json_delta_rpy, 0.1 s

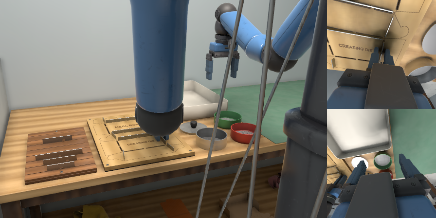R 612 -212 152, 0 0 -100, 0 -100 0, 94. L 452 81 13, 0 0 -100, 2 -100 0, 18. Base. Camera -406 377 446, 88 -31 -35, -33 -94 1

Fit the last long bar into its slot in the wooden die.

{"left": {"position": {"x": 0.1, "y": 0.0, "z": 5.8}}}
